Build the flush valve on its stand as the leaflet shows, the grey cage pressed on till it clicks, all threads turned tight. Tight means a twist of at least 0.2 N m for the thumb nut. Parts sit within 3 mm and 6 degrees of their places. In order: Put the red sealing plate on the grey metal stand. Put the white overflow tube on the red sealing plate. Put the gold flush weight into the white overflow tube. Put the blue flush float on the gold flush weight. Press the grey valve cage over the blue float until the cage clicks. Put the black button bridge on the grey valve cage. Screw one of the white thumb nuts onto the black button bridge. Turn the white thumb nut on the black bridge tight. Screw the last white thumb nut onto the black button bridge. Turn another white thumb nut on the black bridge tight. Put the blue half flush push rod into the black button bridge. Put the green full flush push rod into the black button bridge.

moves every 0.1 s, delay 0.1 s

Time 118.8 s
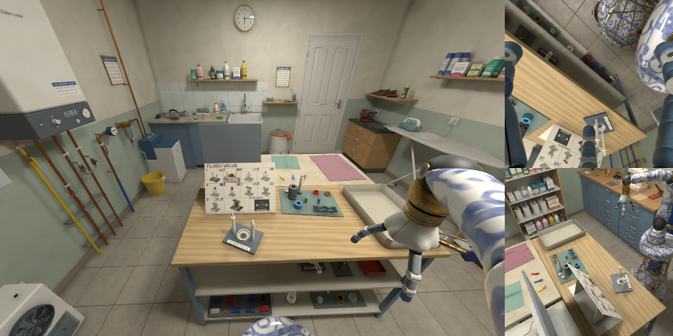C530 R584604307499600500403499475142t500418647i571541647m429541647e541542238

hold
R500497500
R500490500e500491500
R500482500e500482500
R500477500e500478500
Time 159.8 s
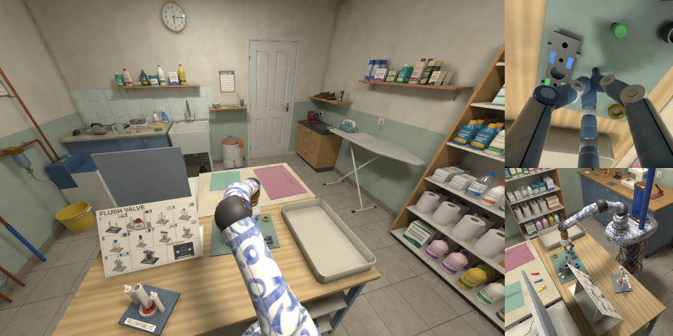C530 R496674395499600501505499600000t500495647i507504648m492505647e486580322

R463485461498503500500
R463485462m505497497e483482465
R467486465499502500500t500503498
R471489469t500503497
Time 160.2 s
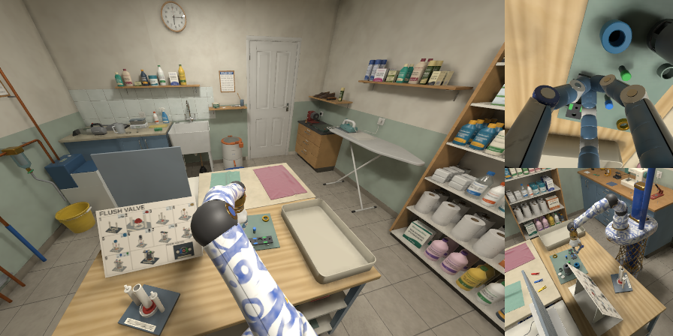C530 R480668379499600501508499600000t500495647i507505648m492505647e478570307

R480492479499501499500i495497496
hold
Ri495498497m505498497
R501500500
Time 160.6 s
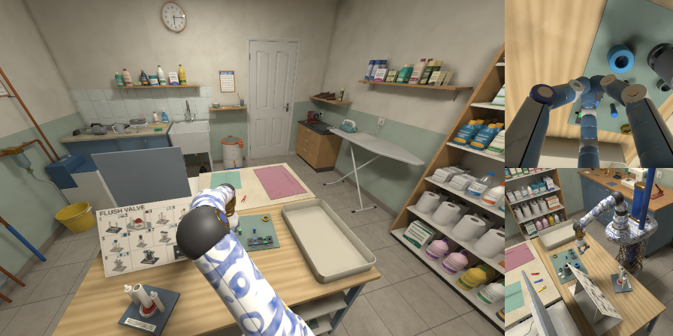C530 R473665372500600501510499600000t500494646i507504647m493504647e475566298

hold
R504501505t500500499i498499498m502499498
R512504516t500488501i508505500m492505500
R521507526t500476501i519512501m481511501
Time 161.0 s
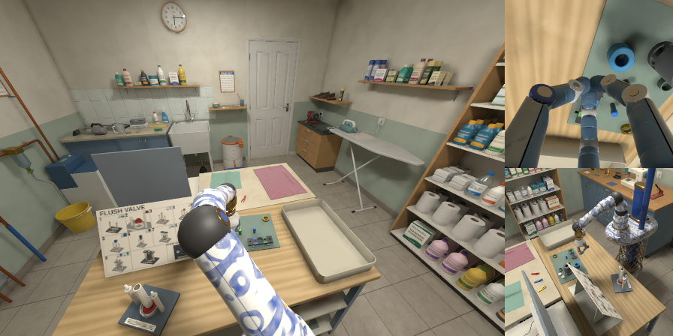C530 R475666373500600500510500600001t500493646i508505647m492505646e475567299

R528509534501500501500t500473501i522513501m478513501
R531510538502500501500i516509500m484509500
R532510539t500492499e513521532
R532510539502499500500
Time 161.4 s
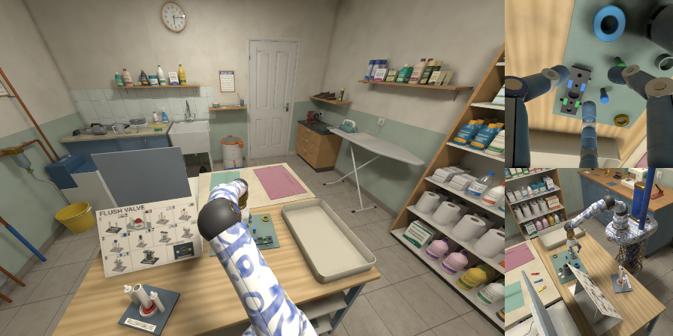C530 R487670388500600501510499600051t500466647i528517647m472517647e480573311

R532510539
R533510539502500500500
R533510540t500501500i500499500m501500500
R532510540502500500500
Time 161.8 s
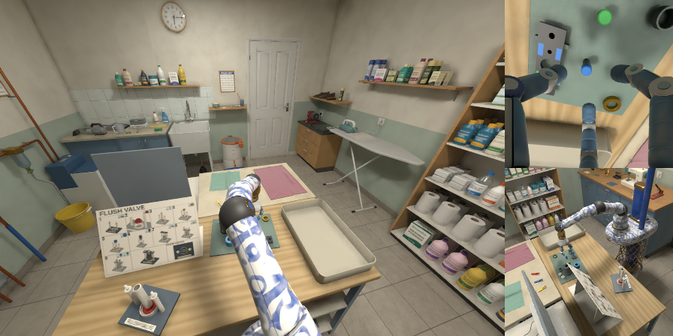C530 R500674404500600502509498600054t500465646i530518647m470518647e488583325

R532510539503500501500
R532514538
R530519536503499500500
R522525528
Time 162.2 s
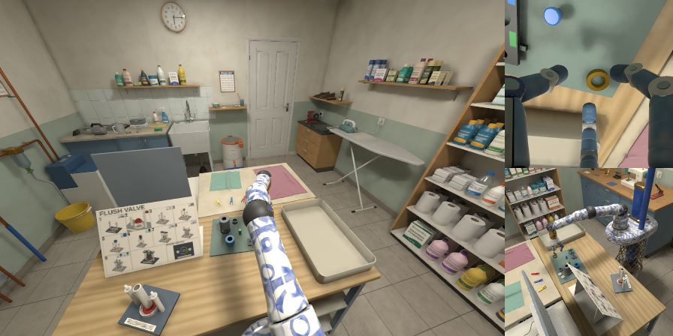C530 R514680421500600503508497600053t500466646i530517647m471517647e502598338

R512528517
R505523508
R501512503
hold
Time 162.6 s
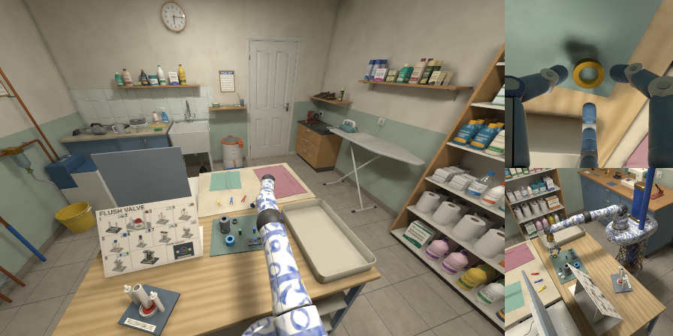C530 R519690427500600504507496600052t500466646i530517647m471517647e513613344

hold
hold
R500505501
R501511501
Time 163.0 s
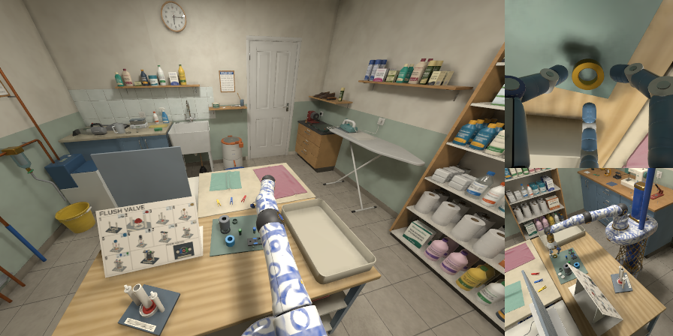C530 R519691427500600505507495600052t500466646i530517647m471517647e513613344

R501514501
R500512500
R499506500
hold
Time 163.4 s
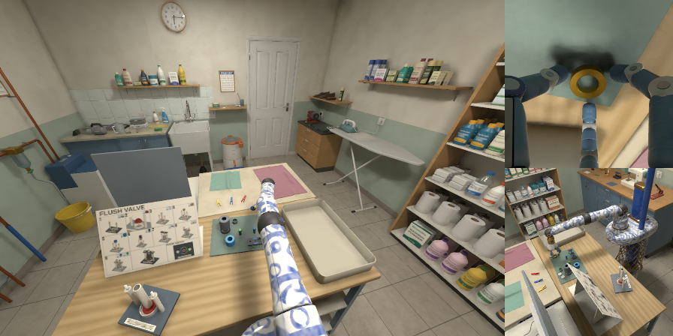C530 R519696427500600505507495600052t500466646i530517647m471517647e514617344

R500501500
hold
Rt500502500i498499500m501499500
Rt500503499i494497498m505497498
R501500500t500501500i498499500m502499500
